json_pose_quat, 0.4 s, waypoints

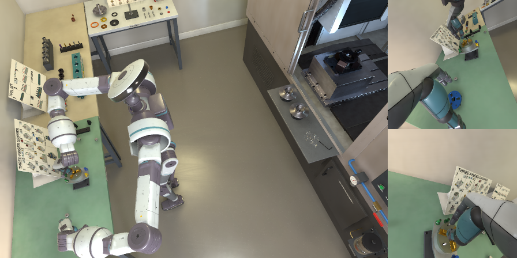R 566 52 187, -1 1 -100, 82 -57 -1, 4, tips 21 40 152, 24 74 155, 9 55 80. L 548 427 170, 1 -1 -100, -51 86 -1, 114, tips 21 9 153, 30 -125 155, 6 -126 154. Base. Camera -77 993 1805, -11 -52 -84, -96 28 -5
{"right": {"position": [0.566, 0.052, 0.187], "rotation": [0.006, -0.887, -0.463, 0.004], "gripper": 0.004, "thumb": [0.021, 0.040, 0.152], "index": [0.024, 0.074, 0.155], "middle": [0.009, 0.055, 0.080]}, "left": {"position": [0.548, 0.427, 0.170], "rotation": [0.003, -0.267, 0.964, -0.004], "gripper": 0.114, "thumb": [0.021, 0.009, 0.153], "index": [0.030, -0.125, 0.155], "middle": [0.006, -0.126, 0.154]}, "base": [0.000, 0.000, 0.000]}

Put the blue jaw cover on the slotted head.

{"right": {"position": [0.565, 0.042, 0.214], "rotation": [0.021, -0.876, -0.482, 0.022], "gripper": 0.006, "thumb": [0.021, 0.039, 0.152], "index": [0.024, 0.077, 0.155], "middle": [0.009, 0.055, 0.089]}, "left": {"position": [0.607, 0.411, 0.109], "rotation": [0.007, -0.131, 0.991, -0.002], "gripper": 0.115, "thumb": [0.022, 0.009, 0.153]}}
